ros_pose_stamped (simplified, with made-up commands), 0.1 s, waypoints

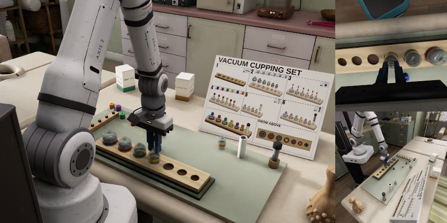R 429 -92 98, 0 0 -100, 36 93 0, 14. Base. Camera -394 -309 698, 86 18 -48, 21 -98 1
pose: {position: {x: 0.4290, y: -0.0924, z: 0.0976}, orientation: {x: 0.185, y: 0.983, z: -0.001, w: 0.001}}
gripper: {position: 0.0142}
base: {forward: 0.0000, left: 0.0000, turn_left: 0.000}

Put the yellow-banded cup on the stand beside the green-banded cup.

pose: {position: {x: 0.4290, y: -0.0922, z: 0.0936}, orientation: {x: 0.182, y: 0.983, z: 0.000, w: -0.001}}
gripper: {position: 0.0084}
